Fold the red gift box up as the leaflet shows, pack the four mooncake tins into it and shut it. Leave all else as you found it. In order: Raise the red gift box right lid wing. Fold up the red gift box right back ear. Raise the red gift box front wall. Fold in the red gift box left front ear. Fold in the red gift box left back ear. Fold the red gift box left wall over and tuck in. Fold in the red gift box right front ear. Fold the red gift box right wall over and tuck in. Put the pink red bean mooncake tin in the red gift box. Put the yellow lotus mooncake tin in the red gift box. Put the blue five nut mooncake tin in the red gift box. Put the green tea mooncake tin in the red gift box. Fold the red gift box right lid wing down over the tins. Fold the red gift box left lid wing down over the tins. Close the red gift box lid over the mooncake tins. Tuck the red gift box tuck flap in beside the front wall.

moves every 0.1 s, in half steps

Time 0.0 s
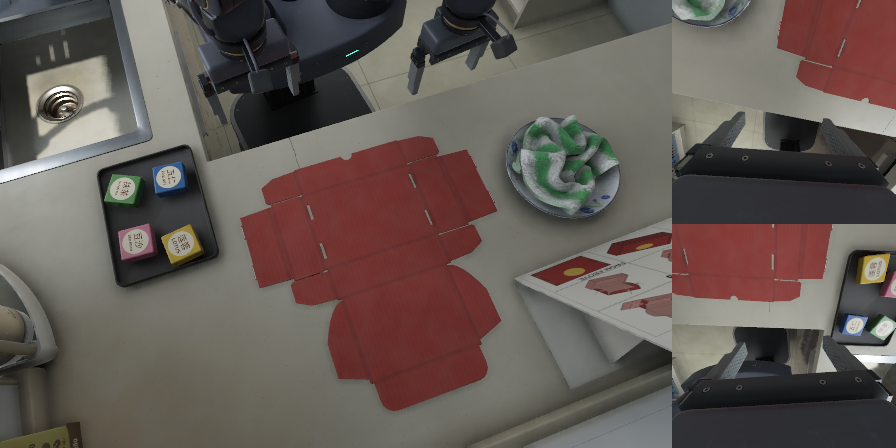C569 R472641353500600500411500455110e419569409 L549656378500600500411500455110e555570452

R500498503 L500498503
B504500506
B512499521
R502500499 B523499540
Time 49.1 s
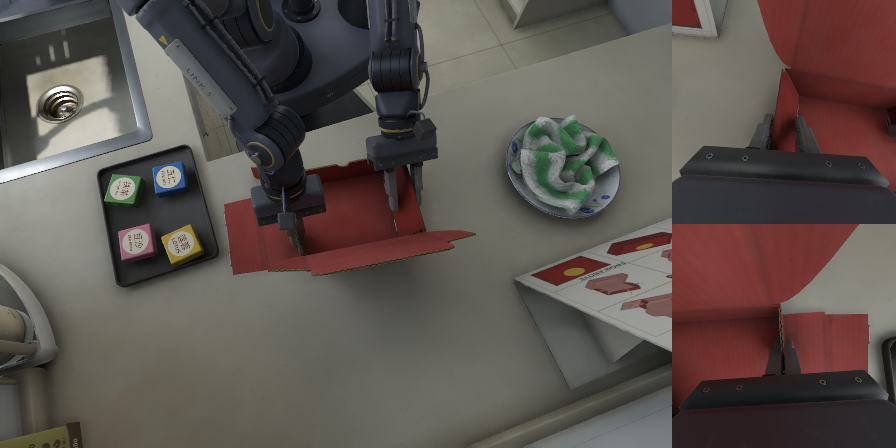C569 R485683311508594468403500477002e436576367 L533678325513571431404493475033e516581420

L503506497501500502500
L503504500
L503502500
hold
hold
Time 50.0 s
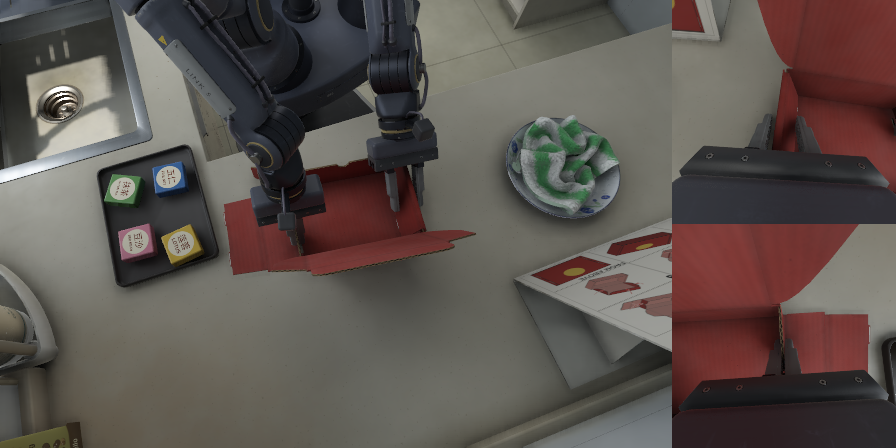C569 R485683311508594468403500476002e436576367 L535679325516570430403497475030e512583420

L510500502503498487500
R507522502 L510504502504498492500
L502512499505496493500
L500514497
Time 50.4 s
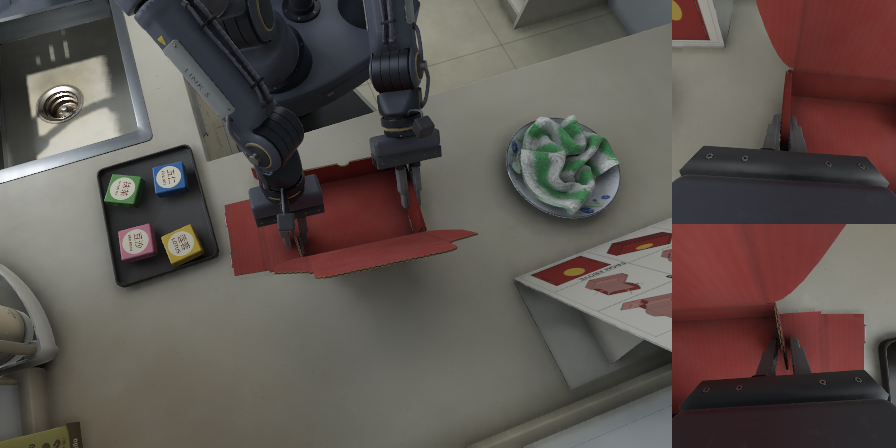C569 R484683311507595469403499476019e436576367 L536678326517568429403501477009e511583420

L500518497
L500522497
hold
L500524497
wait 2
R505508503 L500524497505494493510
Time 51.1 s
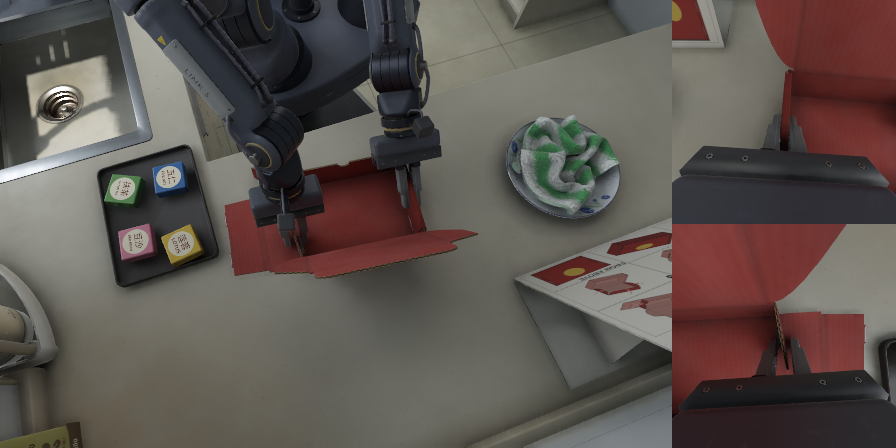C569 R484683311507595468403499475019e436576367 L536678326517568429403501478009e512583420

R501490507 L500526497505494491504
R497462515 L500530497
R493430524503500497500 L502524496
R494410549511500494500 L503520500501494494500
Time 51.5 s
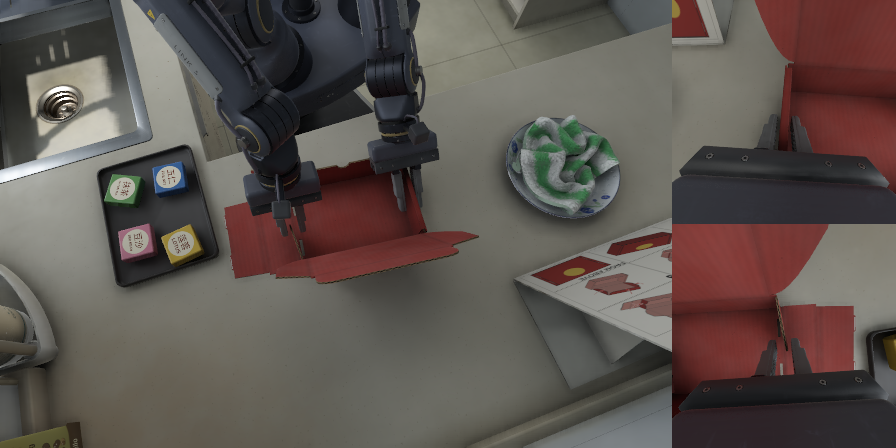C569 R483674314508595471403501475020e435573375 L536680326520570432403505476014e509585420

R495410566518498490500 L502520499499496493500
R499442550514498491500
R502476522
hold
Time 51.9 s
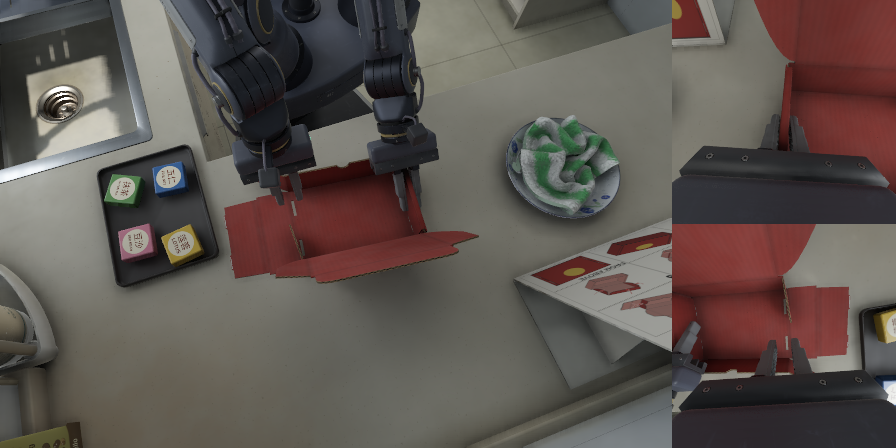C569 R483663323513597478404507475020e435568390 L536681326522571432403507476013e508585419

hold
hold
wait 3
R502502499
hold
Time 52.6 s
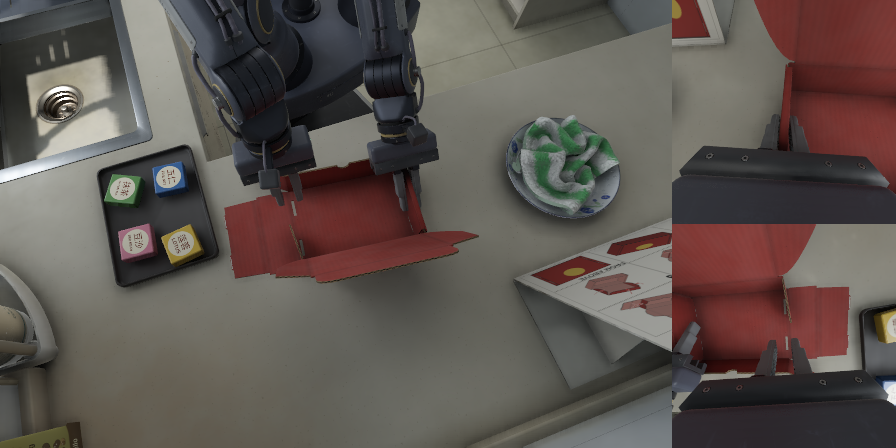C569 R483664322513597478403507475020e435568390 L536681326522571433403507476013e508585420

hold
hold
R500500500500500500494 L497510500495500504494
L498500501492504509494
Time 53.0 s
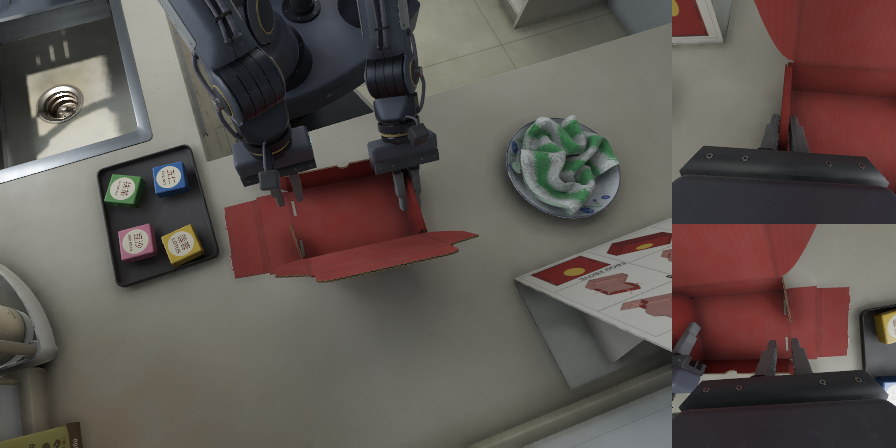C569 R483664322513597478404507475020e435568389 L536681326519571432403504477013e509585420

L498496501492504509493
R502498506500496500500 L501496502
R508500519501476502500 L515500506497496503495
R514502535504456502500 L532500510496492501495
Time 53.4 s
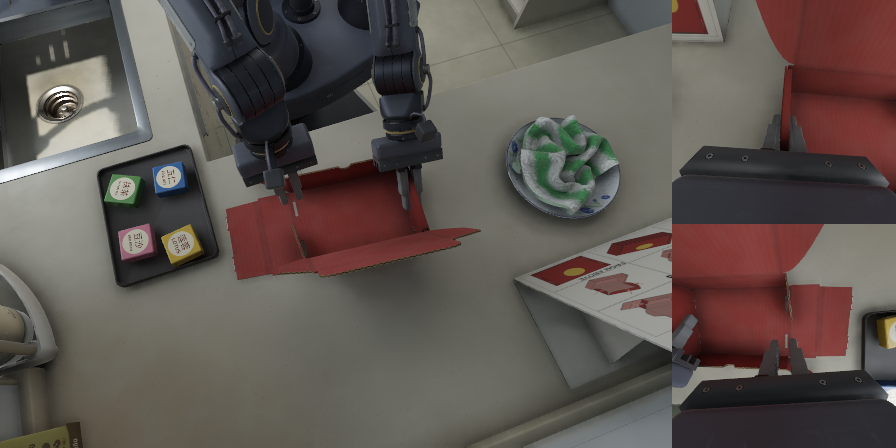C569 R484664324515597481407507464014e435568390 L538680326517570431403500476009e514583420

R518502544506446501500 L555500520497486500500
R520502546506444501500 L572500524499480498500
R520504546506442501500 L583500525499476498500
R519510542506444501500 L579500523499478498500
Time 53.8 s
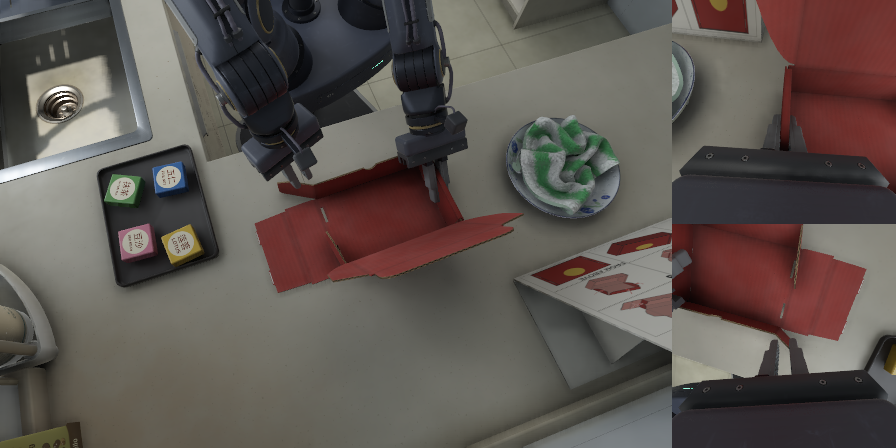C569 R488665333520598492428509431014e435568391 L552680330527570434407500463009e515583420

R520526538504450502500 L565500522499480498500
R520544530504462502500 L544502516499486498500
R517560517503480500500 L524506507
R514564501 L511512501499498498500
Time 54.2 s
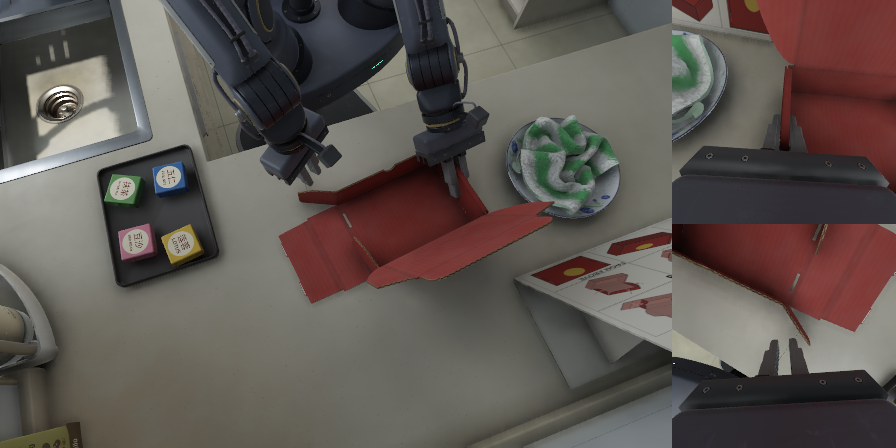C569 R492675338520598499445510417014e435570383 L560680332532570436411500455009e516583419

R499544470504508499500 L506514501
R488516438507516499500e494524443 L503514500
R499500420510520500500
R522498420513522500500
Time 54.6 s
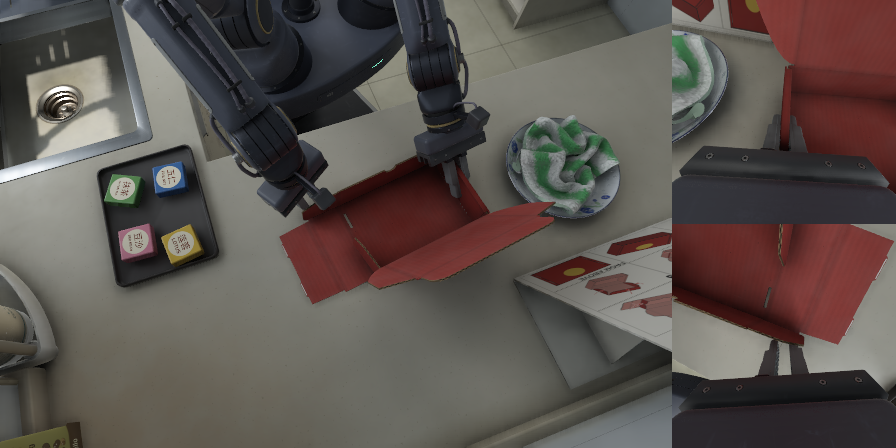C569 R492679325521598503437516424014e434575370 L560680332532570436411500455009e516583418

R540500436518528500500
R550502457520534499500
R563500476519538505500
R573498494518534509500
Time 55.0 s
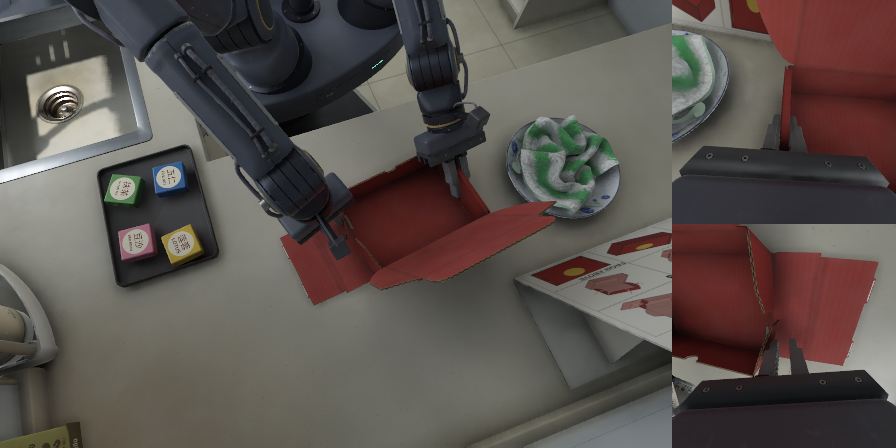C569 R502679316521597512420524445014e439582356 L560680332533570437411500454009e515583418

R574496514515528511500
R564498533510520510500
R550500555507512505500
R532502564
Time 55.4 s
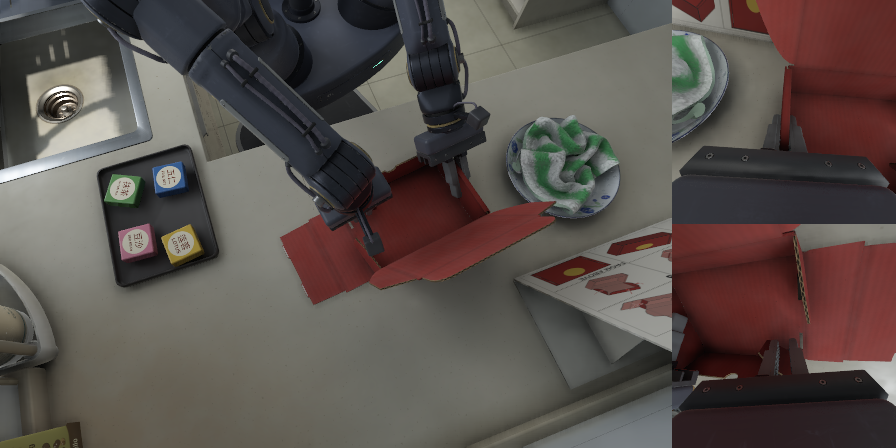C569 R514679324517597516413523456014e447584351 L560680332532570436411500455009e515583418

R515500547500500500500
hold
R501498504
hold
hold
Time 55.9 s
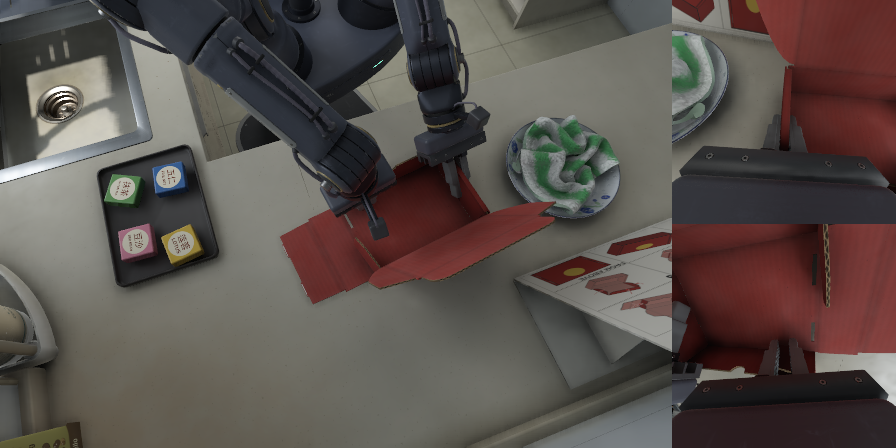C569 R516679328517597516413523456014e448582353 L560680332532570436411500455009e516583418

hold
R501498502
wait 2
R496460495494502499538
R487426485489502499500
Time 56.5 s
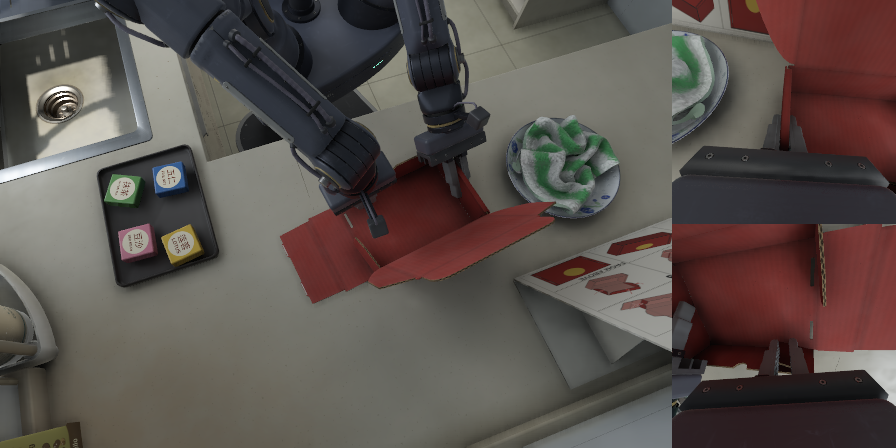C569 R515674327518597514413522456014e447581355 L560680332532570436411500455009e516583418

R468428464487502503500
R447458445489502506500
R434480432490502510500
R431492432493500514500
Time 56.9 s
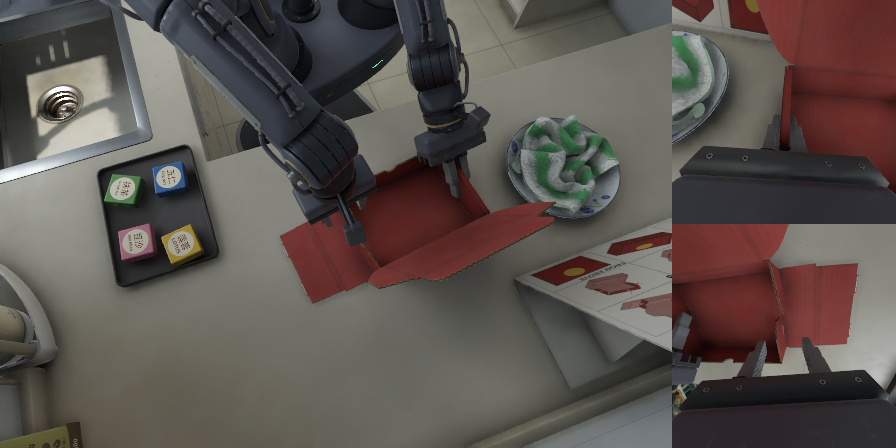C569 R504666316513599506411514456052e443578361 L560680332532570436411500455009e516583418

R430498431495500512500e489512486
R433504434495500512500
R444524448495500509500
R462544464495500507500
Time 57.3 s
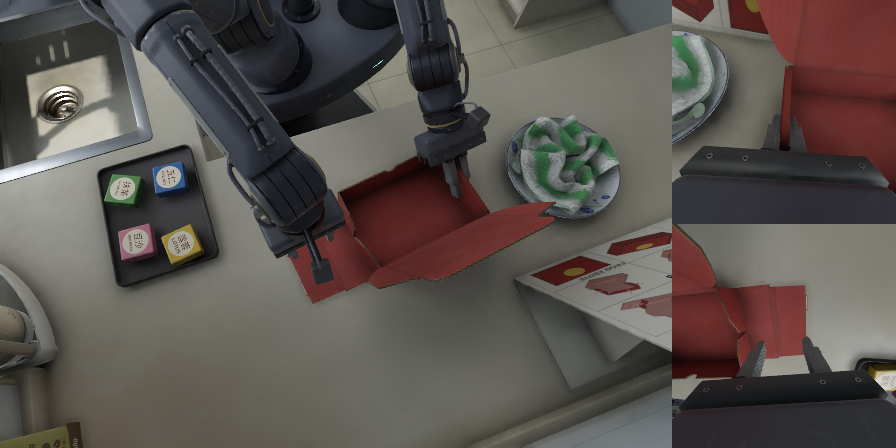C569 R491669303506600503411506455052e441580358 L560680332532570437411500455009e516583418

R479562481
R495564494
R500542500
R501514502498500501500
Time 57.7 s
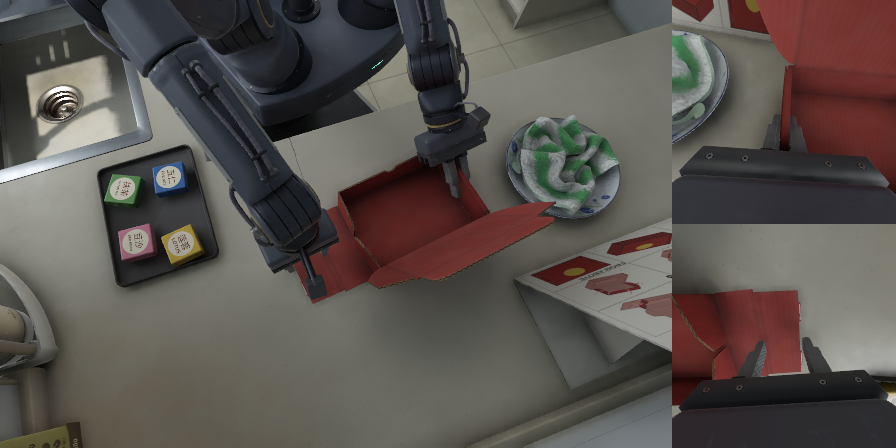C569 R489680301505600502411505455052e442584353 L560680332532570437411500455009e516583418

hold
hold
R500514503
R500528503500500503500
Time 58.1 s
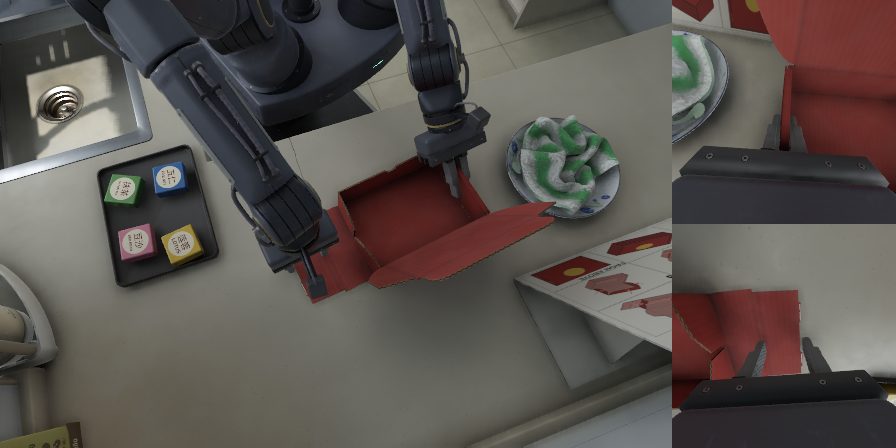C569 R489682301504600502411504455052e442584352 L560680332532570437411500455009e516583418

R500532503
R501524502498500504500
hold
hold
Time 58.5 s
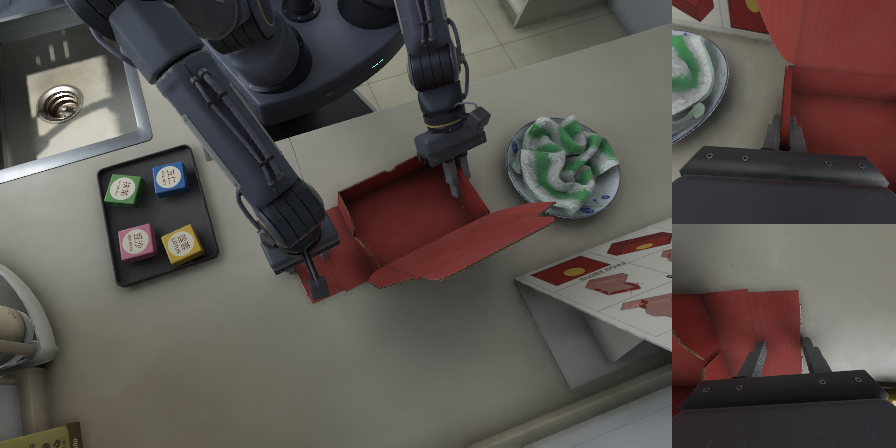C569 R489684301503600501411503455052e443585351 L560680332532570437411500455009e516583418

R501518502500500503496
hold
hold
R500516500498500504500
R498516501497500505496
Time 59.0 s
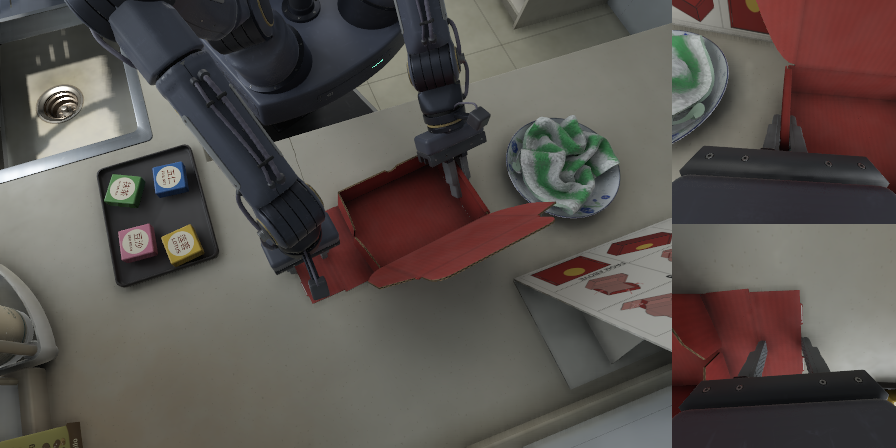C569 R490684302503600501411504455050e443585351 L560680332532570437411500455009e516583418

R498516501496500508500
R498512501494500515496
R500510500489500522500
R501508502486500530500
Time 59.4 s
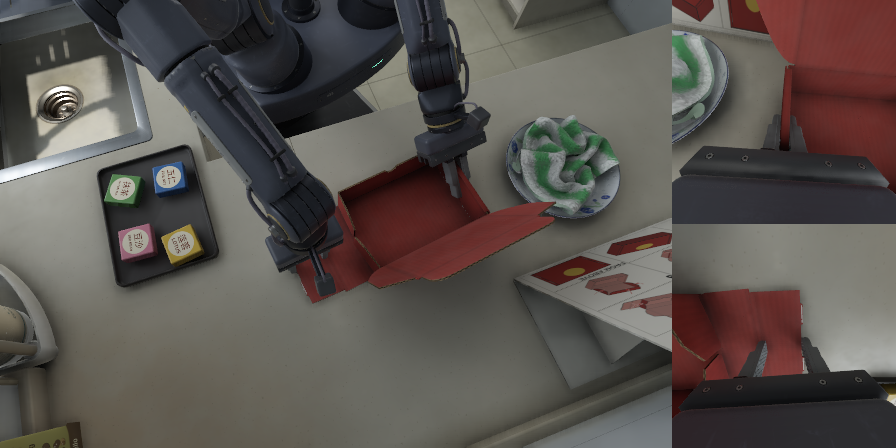C569 R490683302496600498411495455049e446584351 L560680332532570437411500455009e516583418

R500506503482500535500
R500504503482500538500
R500504503484500537500
R501504502484500537500
